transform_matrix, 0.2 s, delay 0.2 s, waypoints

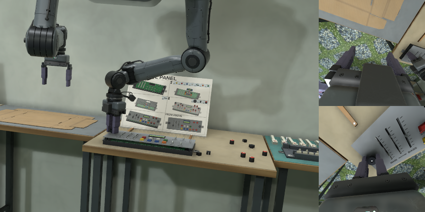R 181 29 49, 0 0 -100, -60 -80 0, 25. L 253 300 216, 0 0 -100, 0 -100 0, 94. Base. Camera -1247 -235 401, 99 5 -16, 7 -99 8
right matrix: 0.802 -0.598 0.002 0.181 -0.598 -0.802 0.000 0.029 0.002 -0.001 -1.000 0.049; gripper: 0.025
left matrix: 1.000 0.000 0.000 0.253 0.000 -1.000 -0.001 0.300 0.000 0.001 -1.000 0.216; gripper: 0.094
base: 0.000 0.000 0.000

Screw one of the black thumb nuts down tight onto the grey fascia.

right matrix: 0.030 -1.000 0.003 0.179 -1.000 -0.030 -0.003 0.029 0.003 -0.003 -1.000 0.049; gripper: 0.000
left matrix: 1.000 0.000 0.000 0.253 0.000 -1.000 0.000 0.300 0.000 0.000 -1.000 0.215
